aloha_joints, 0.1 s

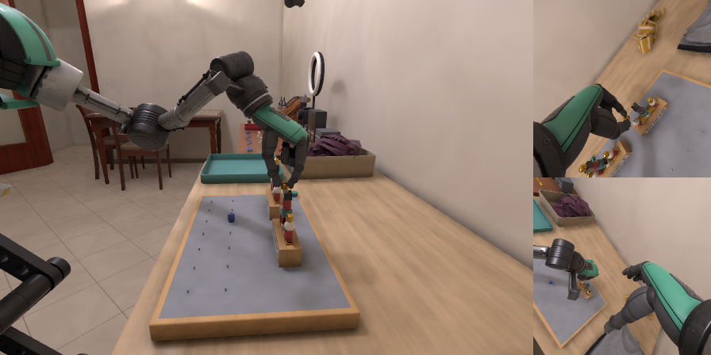R joints 109 19 -60 79 -105 93 -153, 553 4 426, 0 0 -100, 86 52 0, 96, tips 15 -12 123, 21 106 124, 4 106 125, -13 107 122, -28 104 102. L joints 59 29 -39 95 39 -83 24, 606 119 152, 0 0 -100, -97 26 0, 2, tips 15 -34 124, 16 -57 125, 7 -45 63, -10 -41 57, -22 -41 52. Torso joints 228. Camera 576 -359 319, -1 95 -32, 100 1 1
[1.024, 0.502, -0.689, 1.666, 0.672, -1.452, 0.424, 0.02, 0.015, -0.034, 0.124, 0.016, -0.057, 0.125, 0.007, -0.045, 0.063, -0.010, -0.041, 0.057, -0.022, -0.041, 0.052, 1.897, 0.328, -1.039, 1.378, -1.827, 1.617, -2.675, 1.00, 0.015, -0.012, 0.123, 0.021, 0.106, 0.124, 0.004, 0.106, 0.125, -0.013, 0.107, 0.122, -0.028, 0.104, 0.102, 0.228]

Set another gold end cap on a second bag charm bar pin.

[1.006, 0.505, -0.694, 1.666, 0.658, -1.430, 0.427, 0.00, 0.016, -0.043, 0.121, 0.017, -0.049, 0.123, 0.007, -0.045, 0.063, -0.010, -0.042, 0.056, -0.021, -0.041, 0.051, 1.897, 0.328, -1.039, 1.377, -1.827, 1.617, -2.675, 1.00, 0.015, -0.012, 0.123, 0.021, 0.106, 0.124, 0.004, 0.106, 0.125, -0.013, 0.107, 0.122, -0.028, 0.104, 0.102, 0.228]
